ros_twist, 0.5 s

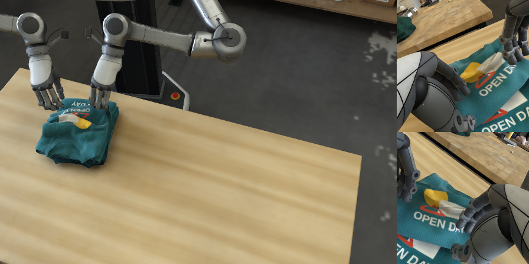R 553 -58 922, 7 21 -98, 99 11 9, 25, tips 16 33 133, 24 73 135, 7 75 135, -11 77 131. L 538 65 923, 9 -20 -98, -99 4 -10, 32, tips 15 -28 134, 25 -76 135, 6 -75 135, -11 -77 131. Base. Camera 1370 457 1908, -60 -6 -80, -10 100 0

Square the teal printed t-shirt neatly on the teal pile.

right_twist: {linear: {x: 0.016, y: 0.004, z: 0.000}, angular: {x: 0.01, y: -0.05, z: 0.14}}
right_gripper: {position: 0.034}
right_thumb: {thumb_x: 0.000, thumb_y: 0.000, thumb_z: 0.000}
right_index: {index_x: 0.000, index_y: 0.000, index_z: 0.000}
right_middle: {middle_x: 0.000, middle_y: 0.000, middle_z: 0.000}
right_ring: {ring_x: 0.000, ring_y: 0.000, ring_z: 0.000}
left_twist: {linear: {x: 0.004, y: -0.003, z: 0.002}, angular: {x: -0.01, y: -0.06, z: 0.02}}
left_gripper: {position: 0.033}
left_thumb: {thumb_x: -0.001, thumb_y: 0.002, thumb_z: 0.001}
left_index: {index_x: 0.000, index_y: 0.000, index_z: 0.000}
left_middle: {middle_x: 0.000, middle_y: -0.001, middle_z: 0.000}
left_ring: {ring_x: 0.000, ring_y: 0.000, ring_z: 0.000}
cmd_vel: {linear: {x: 0.000, y: 0.000}, angular: {z: 0.000}}
